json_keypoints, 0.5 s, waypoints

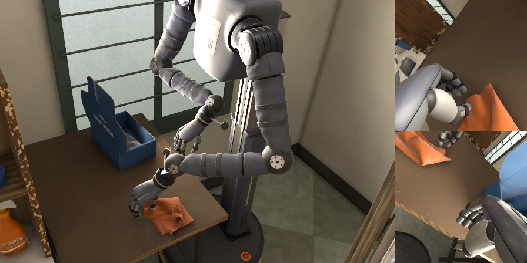R 178 27 59, 2 -4 -100, 99 12 2, 26, tips 15 26 124, 21 67 125, 4 68 125, -12 67 122, -28 70 109. L 422 215 37, -1 4 -100, -97 26 2, 21, tips 15 -29 124, 21 -65 126, 4 -65 126, -12 -66 121, -28 -68 109. Base. Camera 711 1093 1086, -37 -70 -61, -90 42 7
{"right": {"points": [175.2, 31.6, 179.4, 154.7, 24.5, 59.1, 200.7, 30.0, 59.8], "thumb": [15.2, 26.2, 124.4], "index": [20.7, 67.4, 125.1], "middle": [4.1, 67.5, 125.2], "ring": [-12.2, 67.3, 122.0], "little": [-27.5, 70.0, 109.3]}, "left": {"points": [423.8, 210.3, 157.1, 402.6, 220.4, 37.6, 442.2, 209.8, 36.7], "thumb": [14.8, -28.8, 124.4], "index": [20.9, -65.0, 125.6], "middle": [4.1, -64.6, 125.6], "ring": [-12.3, -65.8, 121.5], "little": [-27.5, -67.8, 108.9]}, "base": [0.0, 0.0, 0.000]}

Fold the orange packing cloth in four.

{"right": {"points": [175.2, 31.5, 179.4, 154.7, 24.4, 59.1, 200.5, 29.9, 59.9], "thumb": [15.4, 25.4, 124.4], "index": [21.1, 66.6, 125.7], "middle": [4.2, 67.4, 125.1], "ring": [-12.8, 67.1, 121.8], "little": [-27.7, 70.1, 108.7]}, "left": {"points": [418.9, 209.7, 134.7, 399.0, 219.8, 15.1, 438.1, 209.2, 14.5], "thumb": [14.7, -29.1, 124.7], "index": [20.6, -64.5, 125.8], "middle": [4.3, -64.5, 125.9], "ring": [-12.3, -65.7, 121.5], "little": [-27.5, -67.7, 108.9]}}
